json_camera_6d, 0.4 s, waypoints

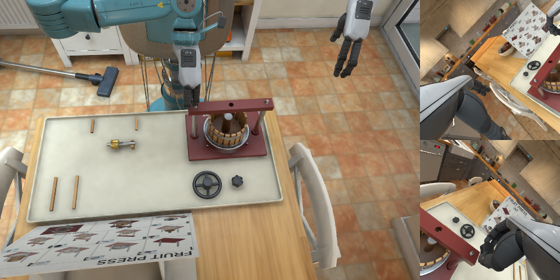R -46 -113 769, -6 48 87, 3 88 -48, 25, tips 15 26 124, 22 66 125, 4 68 125. L 316 -213 746, -6 48 88, 8 -87 48, 96, tips 15 12 123, 21 -106 124, 4 -106 125. Base. Camera 860, 6 -48 -88
{"right": {"position": [-0.046, -0.113, 0.769], "rotation": [0.997, 0.001, 0.071, 0.033, 0.877, -0.480], "gripper": 0.025, "thumb": [0.015, 0.026, 0.124], "index": [0.022, 0.066, 0.125], "middle": [0.004, 0.068, 0.125]}, "left": {"position": [0.316, -0.213, 0.746], "rotation": [-0.995, -0.095, -0.016, 0.075, -0.872, 0.484], "gripper": 0.096, "thumb": [0.015, 0.012, 0.123], "index": [0.021, -0.106, 0.124], "middle": [0.004, -0.106, 0.125]}, "base": [0.000, 0.000, 0.000]}

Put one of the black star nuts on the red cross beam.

{"right": {"position": [-0.035, -0.114, 0.779], "rotation": [0.998, -0.001, 0.069, 0.034, 0.876, -0.481], "gripper": 0.011, "thumb": [0.017, 0.049, 0.117], "index": [0.021, 0.050, 0.120], "middle": [0.004, 0.059, 0.122]}, "left": {"position": [0.316, -0.213, 0.746], "rotation": [-0.995, -0.096, -0.017, 0.076, -0.872, 0.484], "gripper": 0.096, "thumb": [0.015, 0.012, 0.123], "index": [0.021, -0.106, 0.124], "middle": [0.004, -0.106, 0.125]}, "base": [0.000, 0.001, 0.000]}
